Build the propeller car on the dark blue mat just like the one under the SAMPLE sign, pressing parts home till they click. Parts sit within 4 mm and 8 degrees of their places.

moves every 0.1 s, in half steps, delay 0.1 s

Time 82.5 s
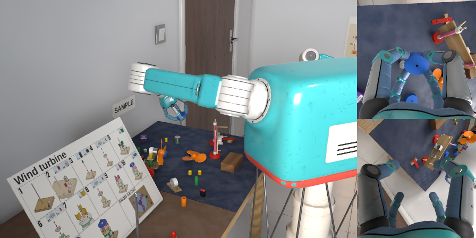C522 R594621614436574479423443530075t500455623i544500623m500544623r455500623e693602601 L499637613555581519581442510036t500524623i524500623m500475623r474500623e467575532

R511494499517478527500 L593474509507496469500e503510503
R509494495517480527500 L594476505507496469500e503512503
R508494494518482528500 L594476499507496469500e502522501
R506492492521484528500 L593476491507496469500e498530496
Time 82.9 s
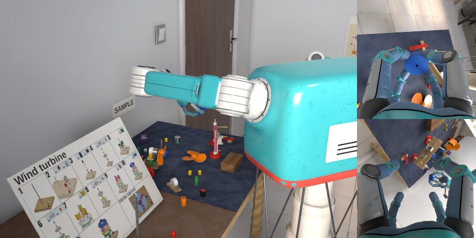C522 R596620614427564476433427510075t500455623i544500623m500544623r455500623e698607597 L519632615571565525566425509036t500524623i524500623m500475623r474500623e468578533

R506492492522486526500 L592474485507496469500
R505492491522488526500 L591474477505496468500
R503494490521490528500e514528473 L589474470505498468500
R503494487523490529500 L588474466506498471500
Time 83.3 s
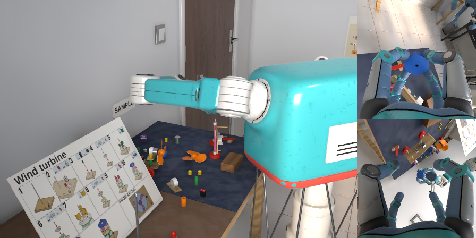C522 R597618613418552477449415491076t500455623i544500623m500544623r455500623e701613592 L540627612583546530546412507036t500524623i524500623m500475623r474500623e467585531

R503492487524490527500 L589474464506498471500
R503494487524490527500 L589476464505500468500
R503494490524488527500 L589476464505500468500
R503494490524488527500 L586476464504498470500
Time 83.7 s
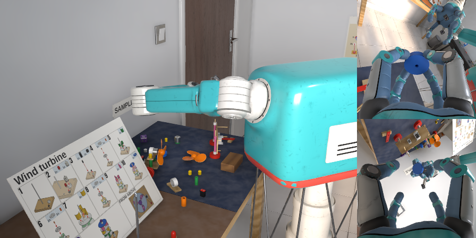C522 R598617610410538478469409472076t500455623i544500623m500544623r455500623e703621585 L559621605591525532525403504036t500524623i524500623m500475623r474500623e469594530

R503492490522490526500 L585474466506498471500
R502494488521490528500 L571478470505498475500
R502494488523490529500 L555484478502500481500
R503494490524490527500 L531490487502500488500
